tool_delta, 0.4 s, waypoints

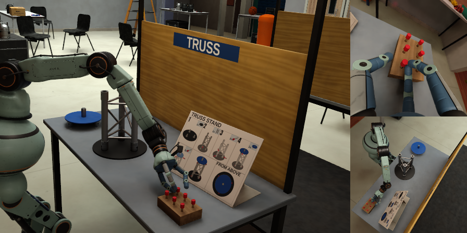R 39 698 1199, 37 50 -79, -91 0 -42, 24, tips 0 -46 147, 7 3 148, -6 3 148. Base. Camera 1484, 2 33 94, 100 -6 0

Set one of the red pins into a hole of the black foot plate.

R500500502500500500481t500508500i497499498m503499499 B500500500
